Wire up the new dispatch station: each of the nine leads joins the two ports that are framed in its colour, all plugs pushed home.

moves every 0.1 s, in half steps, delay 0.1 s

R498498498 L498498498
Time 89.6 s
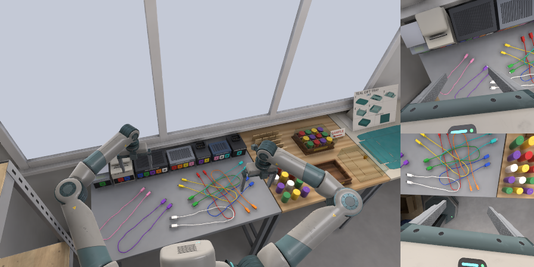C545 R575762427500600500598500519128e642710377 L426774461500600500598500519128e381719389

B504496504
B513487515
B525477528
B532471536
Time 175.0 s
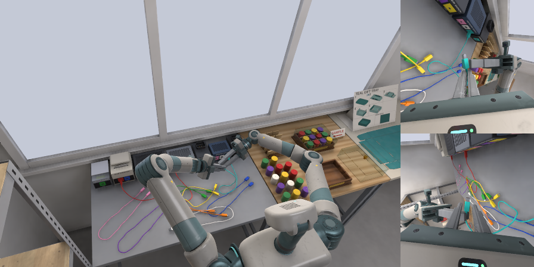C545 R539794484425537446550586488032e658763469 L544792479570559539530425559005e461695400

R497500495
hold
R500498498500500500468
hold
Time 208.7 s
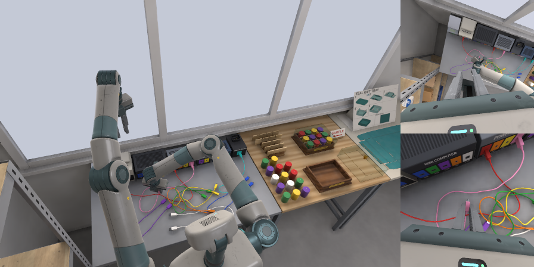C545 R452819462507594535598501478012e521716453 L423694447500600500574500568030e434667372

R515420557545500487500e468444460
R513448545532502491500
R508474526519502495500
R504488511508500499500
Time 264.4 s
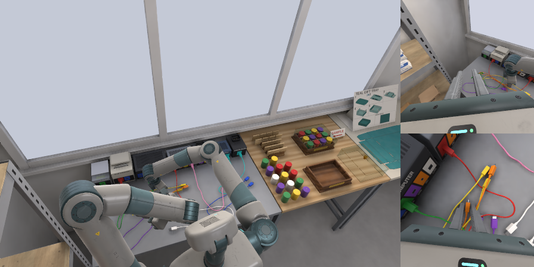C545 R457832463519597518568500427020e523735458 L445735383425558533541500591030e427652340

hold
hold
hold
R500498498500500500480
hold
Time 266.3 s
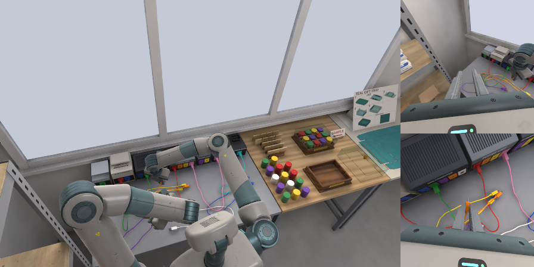C545 R454812470506597524598500478012e532723460 L445735382425557533541500591030e427652340

R480538572500430500500
R481550564500446502500
R486552548502468502500
R490544535
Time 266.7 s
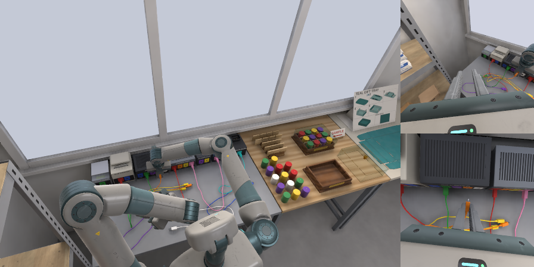C545 R450818483495597523597500523012e536730463 L445735383425558533541500591030e427652340

R495528519502496500500
R498516510
R499506504
hold
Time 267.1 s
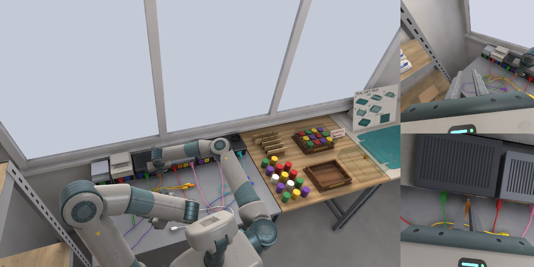C545 R448825488493597523596500529012e535735463 L445735383425558533541500591030e427652340

hold
hold
hold
hold
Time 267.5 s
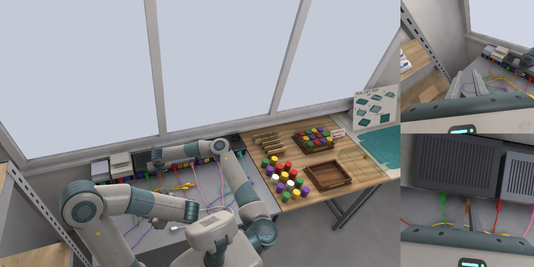C545 R448825488493597524596500529012e535736463 L445735383425558533541500591030e427652340

hold
hold
hold
hold
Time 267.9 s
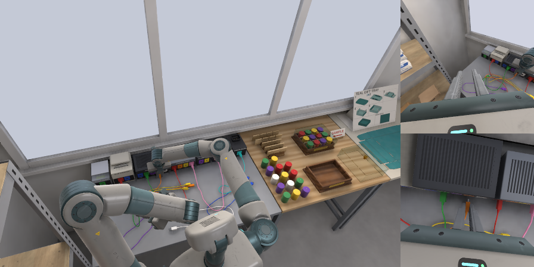C545 R448825488493597523596500529012e535736463 L445735383425558533541500591030e427652340

hold
hold
hold
hold
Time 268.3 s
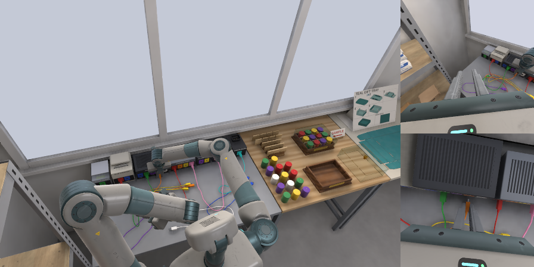C545 R448825488493597523596500529012e535736463 L445735383425558533541500591030e427652340

R500498502
R497498508502498500500
R496498512
R495498515
R495498519
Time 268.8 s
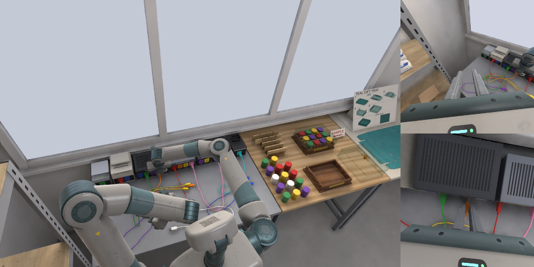C545 R448825490493597524595500530012e534736463 L445735383425558533541500591030e427652340

R494498521
R494496523
R494494525
R493496527
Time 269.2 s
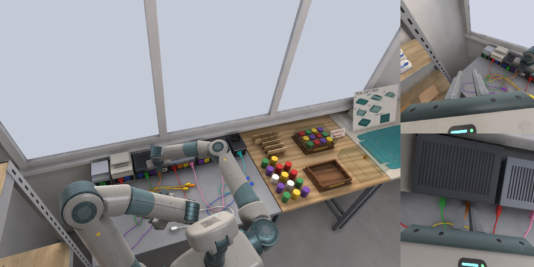C545 R447825492494597522595500530012e532738463 L446735382425557533541500591030e427652340

R493496527
hold
R495496519
R498496512
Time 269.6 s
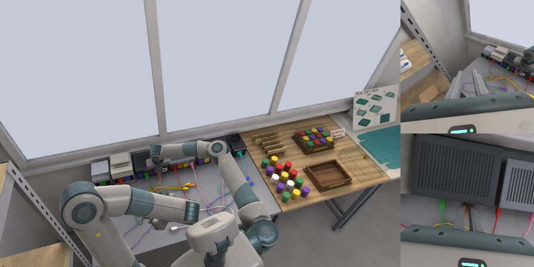C545 R447825493494598521595499530012e531739462 L446735382425557533541499591030e427652340

R499496504e508488501
R500496500e508488501
R501496496e506492501
Re504498501
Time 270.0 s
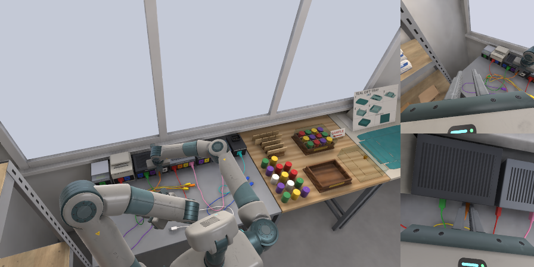C545 R447825493493597523595500530012e532737463 L445735383425558533540500591030e426652341

hold
hold
R500496498502500502510
hold
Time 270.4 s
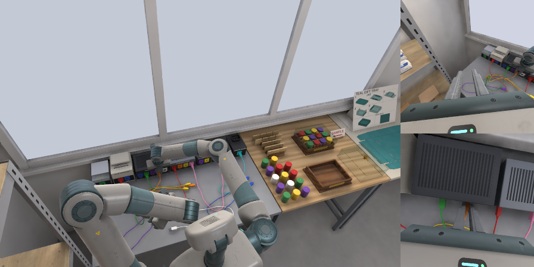C545 R447825493492597524595500530022e533737463 L445735383425558533541500591030e427652340

hold
R502498498
R503490494
R504476490
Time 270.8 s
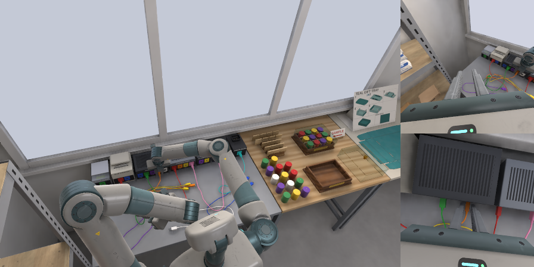C545 R447825492492597524595500530022e533736463 L445735383425557533541500591030e427652340

R513454482500512500508
R527436474498532500500
R548436467498554500500
R573454465498572500500
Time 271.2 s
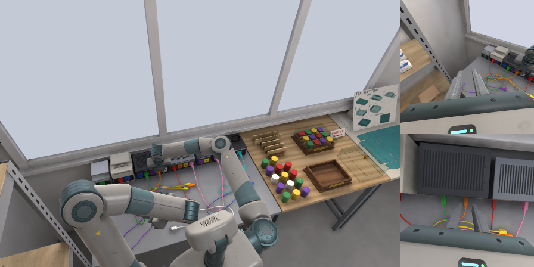C545 R451815488496597525599501513030e536729463 L445735383425558533540500591030e427652340

R590474470498584500500e534466504
R598488472496588499500e540472505
R602496474496590499500
R604500475496590499500
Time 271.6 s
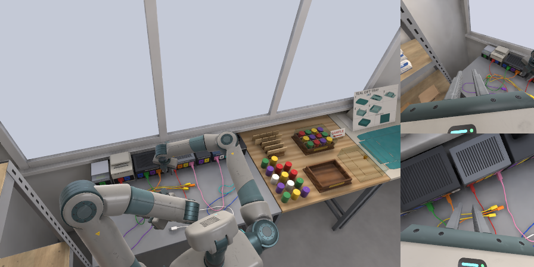C545 R466812484507597523595501467030e542724463 L445735383425558533541500591030e427652340

R602502474498590500500
R602504472498590502500
R598510472498588502500e561498508
R592518473498586502500e560504508
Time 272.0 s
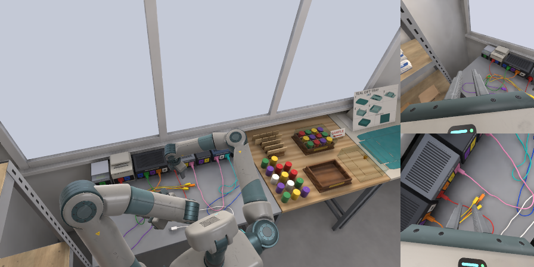C545 R484813480517598514562501422030e552722465 L445735383425558533541500591030e427652340

R577522476498572500500e550508506
R556522481498550500500e538508504
R535516488498526500500e522510504
R515508492500510500500
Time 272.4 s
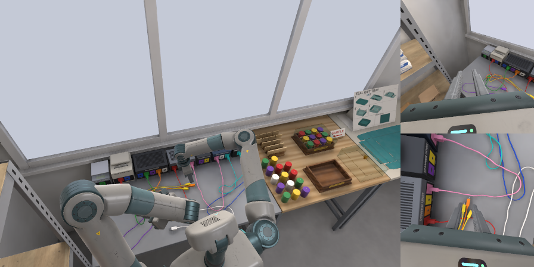C545 R497817476520598505525500403030e563722467 L446735383425557533541500591030e427652340

hold
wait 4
R498498498
hold
hold
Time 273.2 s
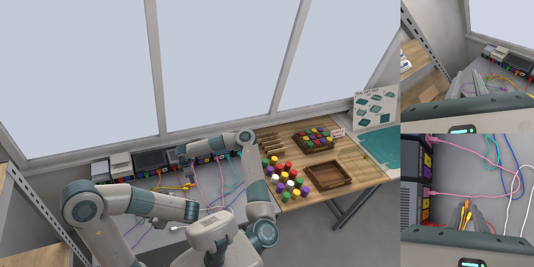C545 R499818476520598505523500403030e565723467 L445735383425557533541500591030e427652340

hold
R506508499500500500490
R512522500
R520546503
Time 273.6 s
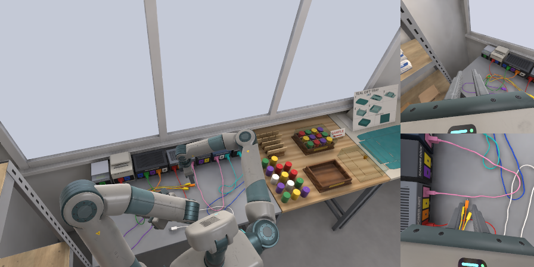C545 R499819476520598505523500403020e565723467 L445735383425557533541500591030e427652340

R522562504
R516562503
R508550499
R502532500
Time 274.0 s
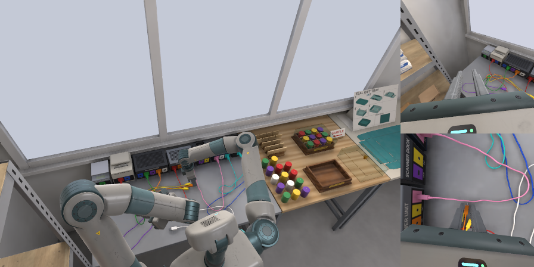C545 R502829477521598505523500403020e566729468 L445735383425557533541500591030e427652340

R498518498
R496506497
R492500497
R487498496500502500500
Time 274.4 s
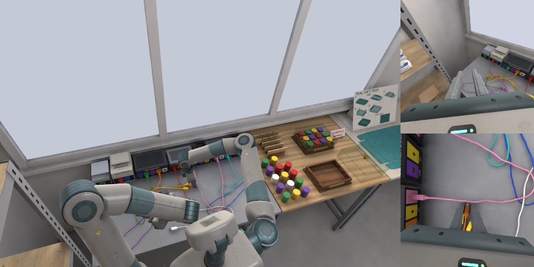C545 R502833477520598505523500403020e565732468 L445735383425557533541500591030e427652340

R481498493
R481498493
R487498494
hold
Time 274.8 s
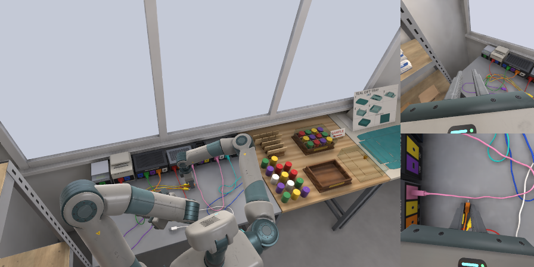C545 R499833476521598505522500403020e563732468 L445735383425557533541500591030e427652340

R498498498
hold
hold
R500498498500500500480
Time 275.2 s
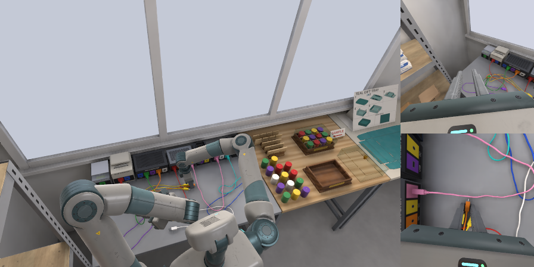C545 R498833476521598505522500403020e562732468 L445735383425557533541500591030e427652340

hold
hold
hold
hold
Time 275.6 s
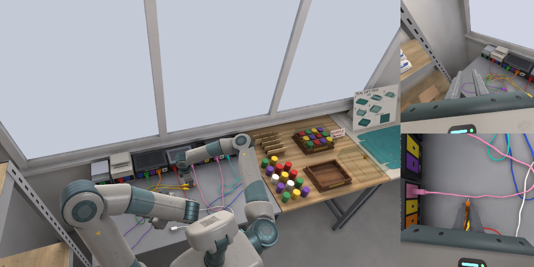C545 R498833476521598504522500403012e562732468 L445735383425557533541500591030e427652340

hold
R500482498
R498464498500494500500
R498444498500472500500e505466495
R498434498500448500500e513454492
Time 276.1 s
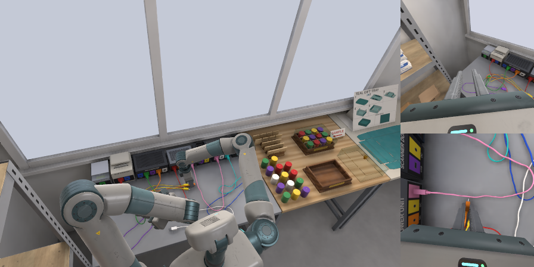C545 R498830476520598505525500403012e563729468 L445735383425558533540500591030e427652340

R495426503500426500500
R491428507500414498500
R481436517500408498500
R469448527502408498500
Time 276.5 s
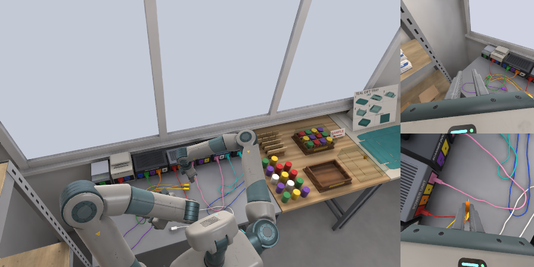C545 R497818477517598513560500420012e566723467 L445735383425557533540500591030e427652340

R459468538500408500500e502492498
R452486543500408500500e498506502
R454506547502406500500e499516504
R456520547502408500500
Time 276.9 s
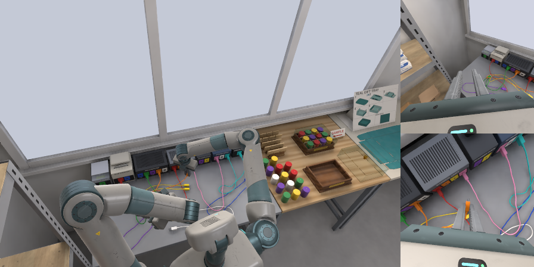C545 R490812484506598520596500474012e567721467 L445735383425557533540500591030e427652340

R464534549502414500500
R470546548502426500500
R479552543502452502500
R484550536
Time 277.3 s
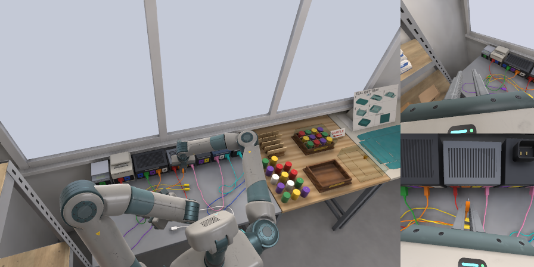C545 R483818492496598521598500520012e567727468 L445735383425557533541500591030e427652340

R490538525
R494522513502498500500
hold
R500500500
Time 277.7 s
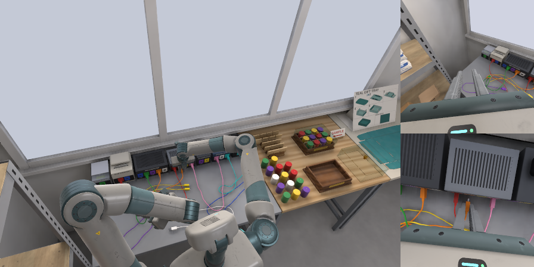C545 R481826498493598521595500530012e565733469 L445735383425558533541500591030e427652340

hold
hold
R500498498
hold
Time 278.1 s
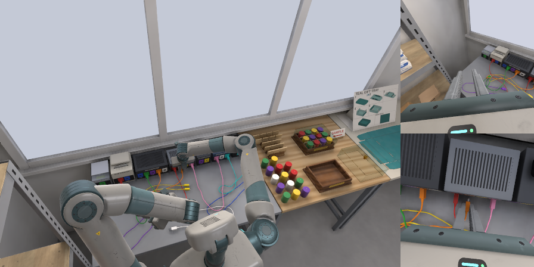C545 R481826498493597521595500530012e565733469 L445735383425557533541500591030e427652340

hold
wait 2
R500498502
R499498508500502498500
R496498512
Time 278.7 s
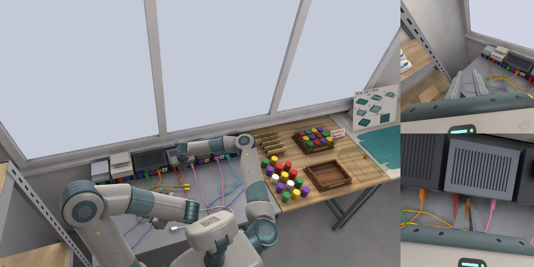C545 R481826498493597521595500530012e565733469 L445735383425557533541500591030e427652340

R496498513
R493498517
R492498521
R492496523
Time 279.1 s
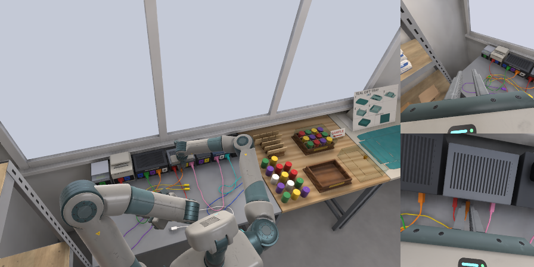C545 R480826501495598520596499529012e563734469 L446735382425557533541500591030e427652340

R491498527
R493500527
R493500527506500503500
R494500523
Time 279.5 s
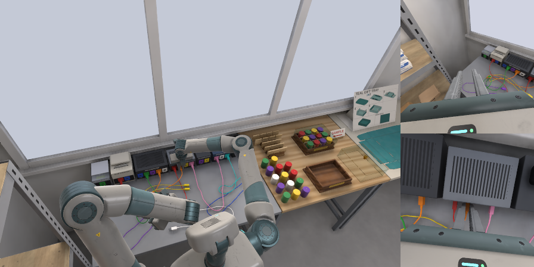C545 R480826502495598519596499529012e561735468 L446735382425557533541500591030e427652341

R494500521
R496500513
R499500504
R500500500
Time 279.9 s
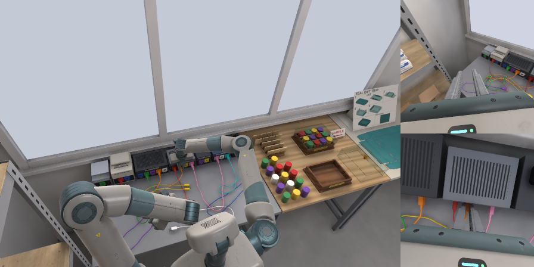C545 R480826502495598519596499529012e561735469 L446735382425557533541500591030e426652341

R501500496
hold
hold
hold
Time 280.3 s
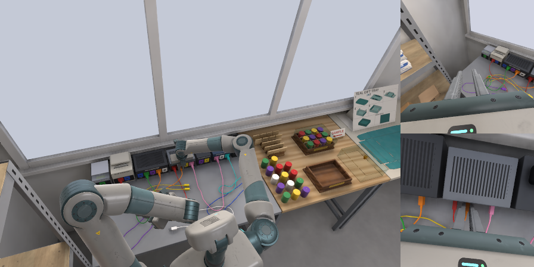C545 R480826502494598521596500529012e563734469 L445735383425558533540500591030e427652341

R500498498500500500510
hold
hold
hold
R501490494
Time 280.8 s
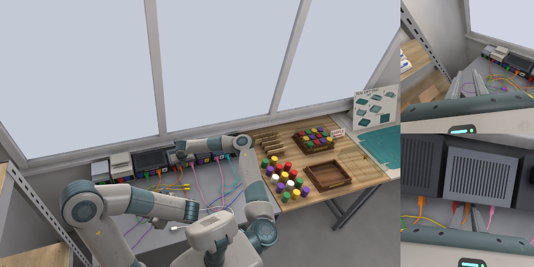C545 R480826502494598521596500529022e563734469 L445735383425557533540500591030e427652340

R502478490e500484498
R503460484500510500508
R506446479500526500500
R508444475500548500500
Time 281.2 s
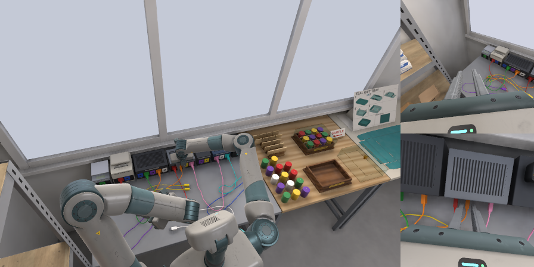C545 R480820500495598521597500523030e563730468 L445735383425557533540500591030e427652340

R509452469500568500500
R510466465500580500500
R512476462500584500500e469476493
R515484458498586500500e469480493
